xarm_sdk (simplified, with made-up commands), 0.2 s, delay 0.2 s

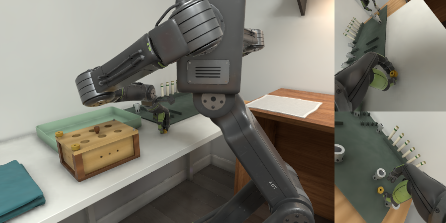R 49 -734 840, 0 0 -100, 98 -20 0, 35, tips 15 22 124, 24 72 125, 6 72 125, -10 40 66, -21 40 59. L 229 -211 776, -1 -2 -100, 22 98 -2, 18, tips 17 -31 124, 23 -66 126, 6 -62 125, -10 -43 56, -22 -42 51. Base. Camera -26 768 1192, 22 -92 -31, -97 -22 -3
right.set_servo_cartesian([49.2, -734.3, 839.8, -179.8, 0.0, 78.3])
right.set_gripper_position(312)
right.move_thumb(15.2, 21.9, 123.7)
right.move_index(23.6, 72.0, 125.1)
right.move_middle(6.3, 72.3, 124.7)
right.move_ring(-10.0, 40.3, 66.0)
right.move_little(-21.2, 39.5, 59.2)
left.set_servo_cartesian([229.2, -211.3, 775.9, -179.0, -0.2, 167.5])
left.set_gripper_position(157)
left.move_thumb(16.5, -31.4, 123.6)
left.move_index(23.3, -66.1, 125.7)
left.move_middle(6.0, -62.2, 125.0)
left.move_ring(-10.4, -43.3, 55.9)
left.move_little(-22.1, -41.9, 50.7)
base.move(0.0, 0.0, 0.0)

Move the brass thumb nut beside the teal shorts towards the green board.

right.set_servo_cartesian([49.2, -734.3, 839.7, -179.9, 0.0, 78.2])
right.move_thumb(15.3, 21.8, 123.8)
right.move_index(23.7, 71.7, 125.1)
right.move_ring(-10.1, 40.4, 65.6)
right.move_little(-20.9, 39.5, 59.2)
left.set_servo_cartesian([229.3, -211.3, 777.6, -179.0, -0.3, 167.4])
left.set_gripper_position(30)
left.move_thumb(16.4, -32.8, 123.4)
left.move_index(23.3, -65.0, 125.1)
left.move_middle(6.1, -60.5, 124.5)
left.move_ring(-10.6, -43.1, 55.8)
left.move_little(-21.7, -41.8, 51.0)
base.move(0.0, -0.1, 0.0)
